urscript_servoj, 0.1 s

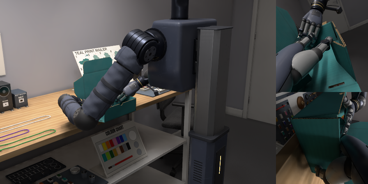R joints 32 52 -63 114 46 -26 -50, 489 -110 892, 69 9 -72, -8 100 5, 18, tips 16 39 122, 21 74 125, 4 70 125, -12 67 121, -27 69 109. L joints 23 31 -34 84 103 -72 -69, 441 80 870, -20 -48 -86, -12 88 -46, 48, tips 68 -88 87, 34 -145 94, 6 -157 98, -23 -148 93, -49 -123 83. Torso joints 767. Base. Camera -639 1066 1418, 62 -73 -28, -76 -65 -1
servoj([0.5501, 0.9129, -1.1064, 1.9879, 0.7991, -0.4513, -0.8695]) # right
rq_move(207) # right
set_thumb([0.016, 0.039, 0.122]) # right
set_index([0.021, 0.074, 0.125]) # right
set_middle([0.004, 0.070, 0.125]) # right
set_ring([-0.012, 0.067, 0.121]) # right
set_little([-0.027, 0.069, 0.109]) # right
servoj([0.4017, 0.5397, -0.5938, 1.4626, 1.7974, -1.2510, -1.1966]) # left
rq_move(126) # left
set_thumb([0.068, -0.088, 0.087]) # left
set_index([0.034, -0.145, 0.094]) # left
set_middle([0.006, -0.157, 0.098]) # left
set_ring([-0.023, -0.148, 0.093]) # left
set_little([-0.049, -0.123, 0.083]) # left
set_torso([0.767])
set_base([0.000, 0.000, 0.0000])

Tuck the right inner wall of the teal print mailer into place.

servoj([0.6043, 0.9424, -1.1646, 1.9693, 0.9275, -0.3761, -0.9508]) # right
rq_move(248) # right
set_thumb([0.017, 0.056, 0.115]) # right
set_index([0.020, 0.061, 0.122]) # right
set_middle([0.005, 0.062, 0.123]) # right
set_ring([-0.012, 0.068, 0.121]) # right
servoj([0.4047, 0.5298, -0.5996, 1.4288, 1.8031, -1.2650, -1.2041]) # left
rq_move(120) # left
set_thumb([0.070, -0.085, 0.089]) # left
set_index([0.034, -0.146, 0.094]) # left
set_middle([0.005, -0.157, 0.098]) # left
set_ring([-0.023, -0.147, 0.094]) # left
set_little([-0.050, -0.126, 0.077]) # left
set_base([0.000, 0.000, -0.0002])
